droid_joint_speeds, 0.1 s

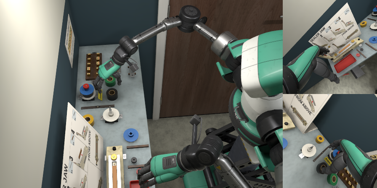R joints 113 61 -99 94 84 -57 20, 609 -271 137, 2 -1 -100, 96 27 1, 79, tips 15 0 124, 24 93 125, 6 94 125, -10 40 65, -21 39 59. L joints 119 65 -74 113 88 -89 39, 481 228 299, 0 0 -100, -99 16 0, 96, tips 15 12 123, 21 -106 124, 4 -106 125, -13 -107 122, -28 -104 102. Torso joints 218. Camera 589 537 1115, -9 -60 -79, -99 16 0

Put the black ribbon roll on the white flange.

[-0.25, 0.19, 0.18, -0.37, 0.77, 0.00, -1.45, 0.18, 0.000, 0.000, 0.000, 0.000, 0.000, 0.000, 0.000, 0.000, 0.000, 0.000, 0.000, 0.000, 0.000, 0.000, 0.000, 0.00, -0.01, 0.00, 0.00, 0.00, 0.00, 0.00, 0.00, 0.000, 0.000, 0.000, 0.000, 0.000, 0.000, 0.000, 0.000, 0.000, 0.000, 0.000, 0.000, 0.000, 0.000, 0.000, 0.000]
